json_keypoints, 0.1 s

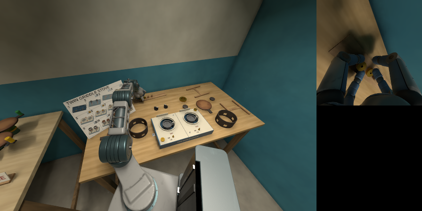R 331 -745 37, 0 -50 -87, -70 -62 35, 36, tips 0 -29 158, 24 0 157, 0 25 157, -31 0 158. Base. Head -77 42. Camera -41 82 724, 17 -72 -67, -97 -22 0
{"arm": {"points": [330.8, -685.3, 140.9, 350.9, -727.8, 27.1, 311.9, -762.2, 46.6], "thumb": [0.0, -29.4, 157.7], "index": [24.3, 0.0, 157.1], "middle": [0.0, 25.2, 156.9], "ring": [-30.9, 0.0, 157.6]}, "base": [0.0, 0.0, 0.000], "head": [-1.344, 0.739]}

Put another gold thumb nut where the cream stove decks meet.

{"arm": {"points": [329.6, -684.7, 143.6, 342.8, -733.3, 33.2, 317.7, -755.5, 45.8], "thumb": [0.0, -18.5, 153.6], "index": [14.5, 0.0, 152.5], "middle": [0.0, 15.6, 152.2], "ring": [-16.0, 0.0, 152.6]}, "base": [0.2, 0.0, 0.000]}
